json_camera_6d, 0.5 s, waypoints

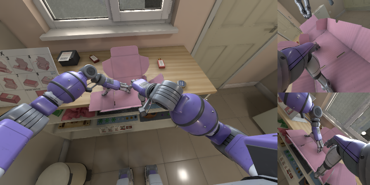R -7 17 491, -11 43 89, -53 -79 31, 96, tips 15 -12 123, 21 106 124, 4 107 125, -13 107 121. L -144 14 649, 1 57 82, -99 11 -6, 96, tips 15 36 106, 21 -130 107, 4 -130 108, -13 -131 104. Base. Head -6 54. Camera 1391, 0 -59 -81
{"right": {"position": [-0.007, 0.017, 0.491], "rotation": [-0.839, 0.441, -0.319, -0.533, -0.787, 0.312], "gripper": 0.096, "thumb": [0.015, -0.012, 0.123], "index": [0.021, 0.106, 0.124], "middle": [0.004, 0.107, 0.125], "ring": [-0.013, 0.107, 0.121]}, "left": {"position": [-0.144, 0.014, 0.649], "rotation": [0.122, 0.814, -0.568, -0.992, 0.109, -0.058], "gripper": 0.096, "thumb": [0.015, 0.036, 0.106], "index": [0.021, -0.130, 0.107], "middle": [0.004, -0.130, 0.108], "ring": [-0.013, -0.131, 0.104]}, "base": [0.000, 0.000, 0.000], "head": [-0.105, 0.945]}

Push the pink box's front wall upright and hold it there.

{"right": {"position": [-0.020, 0.040, 0.546], "rotation": [-0.902, 0.350, -0.253, -0.422, -0.837, 0.349], "gripper": 0.096, "thumb": [0.015, -0.012, 0.123], "index": [0.021, 0.106, 0.124], "middle": [0.004, 0.107, 0.125], "ring": [-0.012, 0.107, 0.121]}, "left": {"position": [-0.150, 0.029, 0.661], "rotation": [0.111, 0.803, -0.585, -0.992, 0.057, -0.110], "gripper": 0.096, "thumb": [0.013, 0.035, 0.107], "index": [0.021, -0.130, 0.107], "middle": [0.006, -0.114, 0.117], "ring": [-0.013, -0.131, 0.104]}, "base": [0.000, 0.000, 0.000], "head": [-0.104, 0.945]}
